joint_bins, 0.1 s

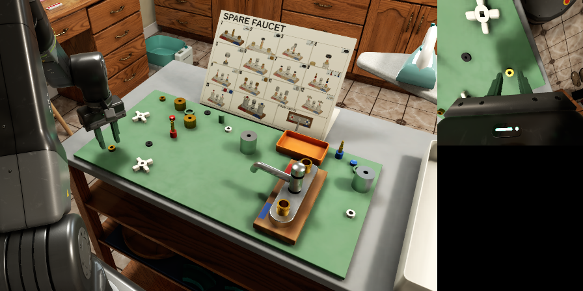R joints -47 49 89 0 42 157, 448 322 45, 0 0 -100, -94 33 0, 32. Torso joints 491. Base. Camera -39 -360 715, 63 41 -66, 55 -84 0

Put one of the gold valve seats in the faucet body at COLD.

128 128 128 128 128 128 74 128 128 128 128
